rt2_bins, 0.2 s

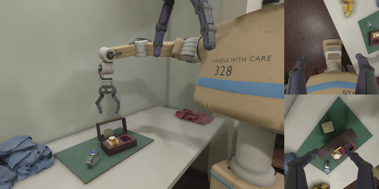R 360 -550 190, 0 1 -100, -90 43 0, 69, tips 0 -43 146, 0 43 146. L 346 17 466, 0 0 -100, 0 -100 0, 126, tips 0 75 146, 0 -74 147. Base. Camera 532 256 428, -42 -89 -18, -90 43 0

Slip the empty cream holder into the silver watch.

0 125 106 115 127 129 174 115 128 128 128 128 128 128 128 128 128 128 128 128 0 128 128 128 128 128 128 128 128 128
